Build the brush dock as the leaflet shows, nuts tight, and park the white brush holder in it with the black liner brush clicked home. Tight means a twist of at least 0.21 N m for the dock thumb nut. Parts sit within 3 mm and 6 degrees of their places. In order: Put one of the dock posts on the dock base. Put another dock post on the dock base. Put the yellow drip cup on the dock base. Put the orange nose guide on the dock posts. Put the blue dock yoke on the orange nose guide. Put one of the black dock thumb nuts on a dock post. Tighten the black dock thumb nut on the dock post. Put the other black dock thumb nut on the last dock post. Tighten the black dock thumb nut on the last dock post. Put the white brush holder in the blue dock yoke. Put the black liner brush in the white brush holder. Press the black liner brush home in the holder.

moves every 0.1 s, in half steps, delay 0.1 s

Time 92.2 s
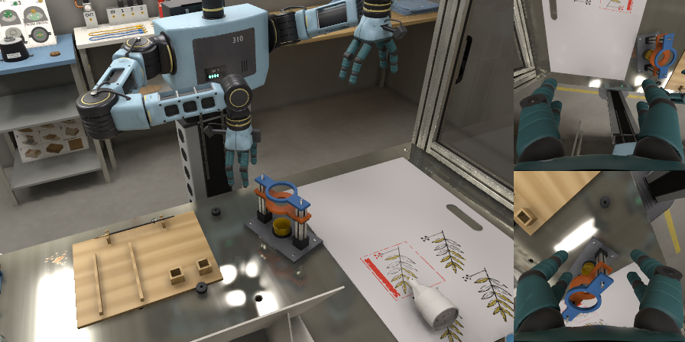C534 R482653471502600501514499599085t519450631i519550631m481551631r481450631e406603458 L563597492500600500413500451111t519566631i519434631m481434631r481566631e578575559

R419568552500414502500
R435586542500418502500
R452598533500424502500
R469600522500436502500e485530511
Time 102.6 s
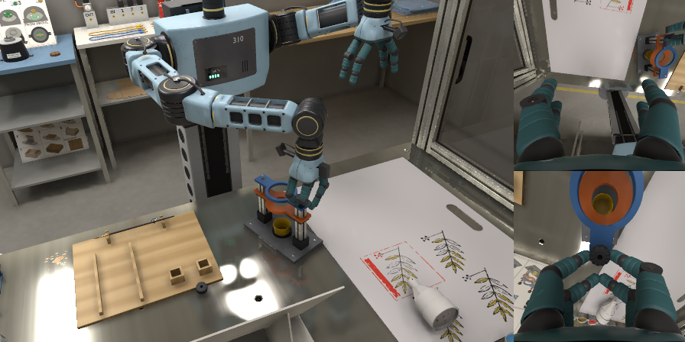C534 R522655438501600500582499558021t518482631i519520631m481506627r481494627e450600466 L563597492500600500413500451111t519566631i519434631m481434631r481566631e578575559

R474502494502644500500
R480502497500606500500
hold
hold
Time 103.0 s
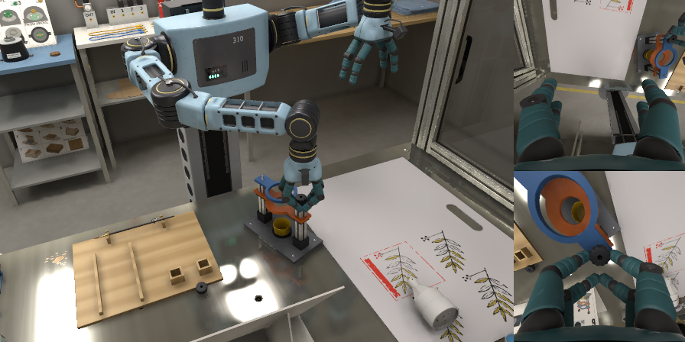C534 R519655437501600501600499500021t518482631i519520631m481506627r481494627e447601465 L563597492500600500413500451111t519566631i519434631m481434631r481566631e578575559

R496500502
hold
R496500502500500500500
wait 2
Rt500506498i500489496m500497499r500503499
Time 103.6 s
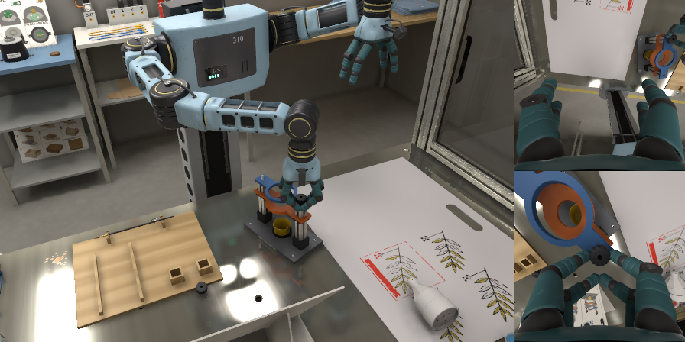C534 R519655438501600501600499494023t518482631i519520631m481507627r481493627e446601465 L563597492500600500413500451111t519566631i519434631m481434631r481566631e578575559

Rt500499500i500499500m500501500r500501500
Rt500498500i500502500m500502500r500498500
Rt500496500i500504500m500504500r500496500
Rt500490500i500510500m500513502r500486502
Ri500510500m500516503r500484503
Rt500494500i500505500m500515503r500485503
Rt500499500i500501500m500510502r500490502
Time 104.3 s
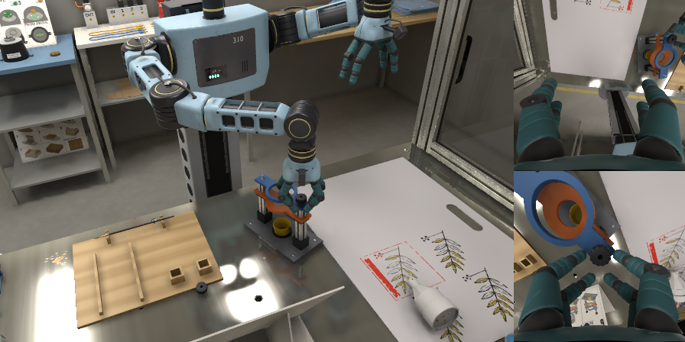C534 R519656438501600501600499494041t518472631i519529631m481519629r481481629e446601464 L563597492500600500413500451111t519566631i519434631m481434631r481566631e578575559

Ri500498500m500506502r500494502
Rm500504501r500496501
R502498502500476500500
R508494503500432500500
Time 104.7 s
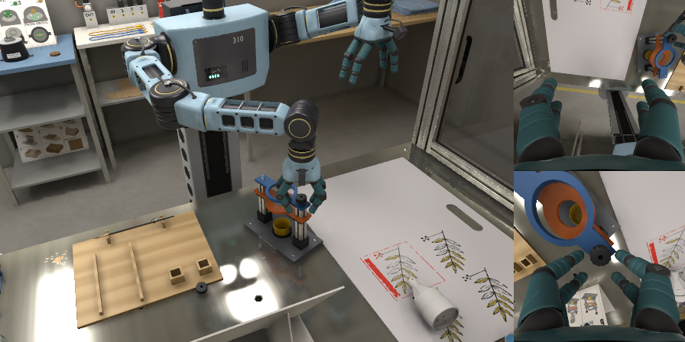C534 R519656438501600501600499494041t518472631i519529631m481527631r481474631e446601464 L563597492500600500413500451111t519566631i519434631m481434631r481566631e578575559

R516490505500390500500
R519490509498364498500
R519492513498354498500
R517496519498352498500
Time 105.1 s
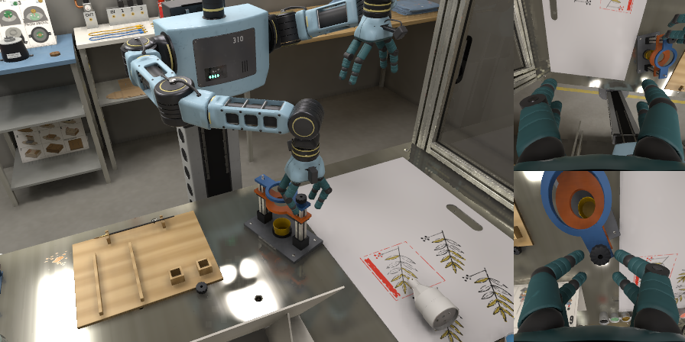C534 R521655438501600501592499540040t518472631i519528631m481528631r481473631e449600466 L563597492500600500413500451111t519566631i519434631m481434631r481566631e578575559

R513498521498350500500
R508498524498350500500
R502498526498350500500
R498498526500350498500
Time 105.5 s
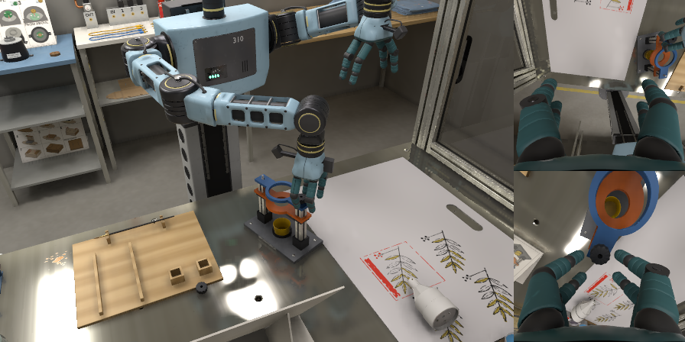C534 R524654441500600500523500597040t518472631i519528631m481528631r481472631e451599467 L563597492500600500413500451111t519566631i519434631m481434631r481566631e578575559

R492498525500350498500
R488498523500350498500
R483498519498352500500
R479500517498352500500
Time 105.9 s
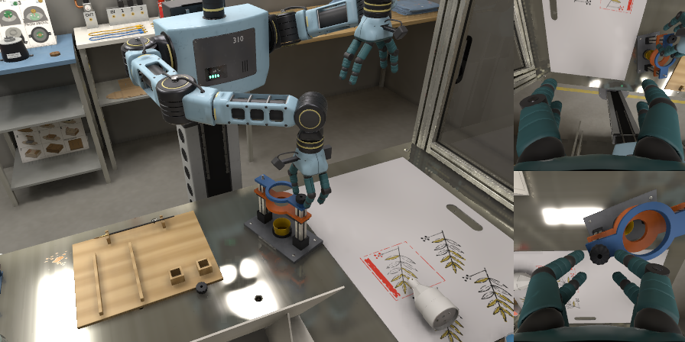C534 R523654445501600500444500583040t518472631i519528631m481528631r481472631e448599465 L563597492500600500413500451111t519566631i519434631m481434631r481566631e578575559

R477500514498352500500
R475500510500350500500
R474498504500350500500
R474498500500350500500
